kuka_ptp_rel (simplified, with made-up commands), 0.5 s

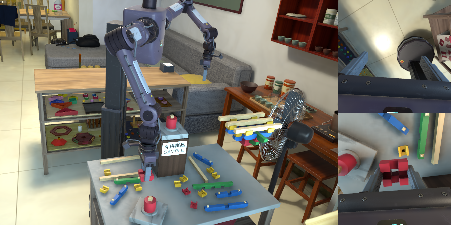R joints 43 98 -102 92 -31 4 60, 204 -581 104, 0 1 -100, -43 90 1, 52. L joints -46 120 25 118 -59 7 137, 400 328 290, -1 0 -100, 0 -100 0, 110. Torso joints 900. Base. Camera 369 -1593 854, -8 91 -41, 99 14 10

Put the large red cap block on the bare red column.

R: PTP_REL {A1 0.03, A2 -0.58, A3 0.08, A4 -0.87, A5 -0.25, A6 0.43, A7 -0.06}
R: GRIP(42.3)
L: PTP_REL {A1 -0.68, A2 0.88, A3 0.52, A4 -0.35, A5 0.26, A6 0.31, A7 0.54}
SET_base({forward 12.6, left -12.9, turn_left -0.02})
